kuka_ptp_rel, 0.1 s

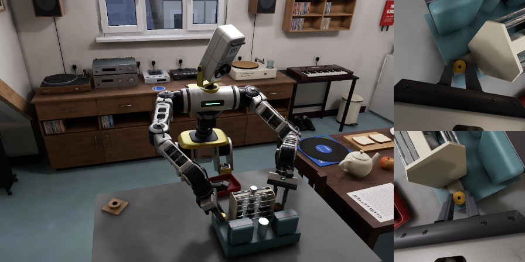R joints 85 17 -90 39 -66 69 -61, 636 -99 75, 11 49 -87, 97 -22 0, 23. L joints 63 27 -52 74 -122 75 2, 624 136 74, 42 -27 -87, -55 -84 -1, 24. Torso joints 411. Base. Camera 1403 -371 856, -86 20 -47, 21 98 1

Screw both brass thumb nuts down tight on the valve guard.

R: PTP_REL {A1 0.88, A2 2.42, A3 -2.23, A4 6.19, A5 -2.72, A6 -4.68, A7 10.82}
R: GRIP(0.0)
L: PTP_REL {A1 1.54, A2 0.17, A3 -1.47, A4 -3.10, A5 5.26, A6 -0.54, A7 -8.75}
L: GRIP(0.3)
